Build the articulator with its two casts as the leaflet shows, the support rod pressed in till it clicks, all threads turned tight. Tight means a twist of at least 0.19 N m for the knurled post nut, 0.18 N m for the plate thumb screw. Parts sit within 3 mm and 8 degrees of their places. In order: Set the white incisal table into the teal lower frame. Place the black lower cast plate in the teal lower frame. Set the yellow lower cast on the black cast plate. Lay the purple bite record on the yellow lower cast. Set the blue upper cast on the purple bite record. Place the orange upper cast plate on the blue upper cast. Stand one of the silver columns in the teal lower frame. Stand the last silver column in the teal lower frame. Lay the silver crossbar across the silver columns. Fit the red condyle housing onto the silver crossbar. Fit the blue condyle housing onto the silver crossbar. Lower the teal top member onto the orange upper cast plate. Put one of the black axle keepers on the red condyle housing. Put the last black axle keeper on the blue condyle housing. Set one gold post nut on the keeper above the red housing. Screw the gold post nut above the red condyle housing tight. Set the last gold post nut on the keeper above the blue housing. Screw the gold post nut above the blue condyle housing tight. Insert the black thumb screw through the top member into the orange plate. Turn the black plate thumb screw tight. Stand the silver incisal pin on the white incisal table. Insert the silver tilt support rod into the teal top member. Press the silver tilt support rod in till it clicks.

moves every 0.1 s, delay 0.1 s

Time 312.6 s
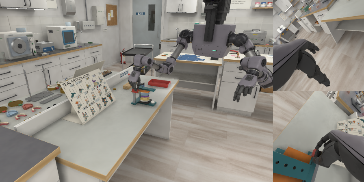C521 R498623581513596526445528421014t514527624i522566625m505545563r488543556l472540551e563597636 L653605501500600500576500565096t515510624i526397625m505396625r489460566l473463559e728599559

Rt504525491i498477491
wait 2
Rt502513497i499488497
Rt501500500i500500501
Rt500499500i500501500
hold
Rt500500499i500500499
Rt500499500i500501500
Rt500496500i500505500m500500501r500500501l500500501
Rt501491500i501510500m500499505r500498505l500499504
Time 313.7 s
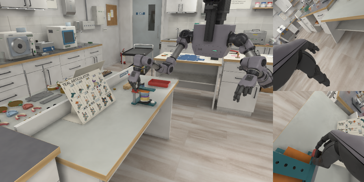C521 R498623581513596526445529422018t514523624i522568625m505545563r488543556l472540551e563597636 L653605501500600500576500565096t515510624i526397625m505396625r489460566l473463559e728599559

Rm500500506r500497506l501497505
Rt501495500i501504500m500500506r500498507l501498506
Rt500499500m500500506r500499505
Rm500499505r500500504l500500503
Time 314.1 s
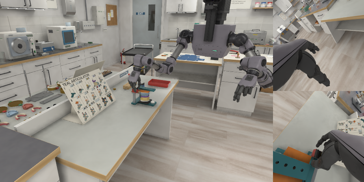C521 R498623581513596526445529422030t515515624i523577625m505544569r489540563l473538557e563597636 L653605501500600500576500565096t515510624i526397625m505396625r489460566l473463559e728599559

Rt500501500l500500502
Rm500500502
Rr500500501l500500501
hold
R500496500
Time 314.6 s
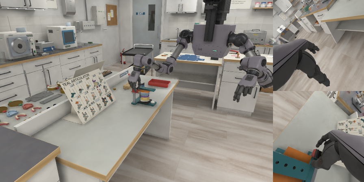C521 R498623581513596526445529422029t515516624i523577625m505544574r489540566l473538559e563597636 L653605501500600500576500565096t515510624i526397625m505396625r489460566l473463559e728599559

R500489500
R499483500499499500500
R499482501498497500500
R498485503495492501500
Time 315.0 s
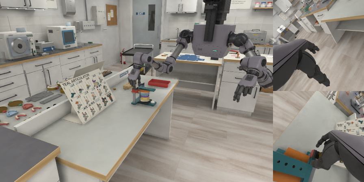C521 R498617581512596525447527420029t515516624i523577625m505544574r489540566l473538559e561595635 L653605501500600500576500565096t515510624i526397625m505396625r489460566l473463559e728599559

R496489505490485503500
R494493506486480504500
R493493507484477504500
R493494507486479503500
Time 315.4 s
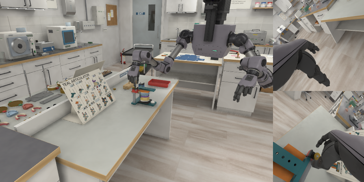C521 R495613583502600510469510405029t515516624i523577625m505544574r489540566l473538559e556598647 L653605501500600500576500565096t515510624i526397625m505396625r489460566l473463559e728599559

R494495506489484502500
R497497503492489501500
hold
R500500500
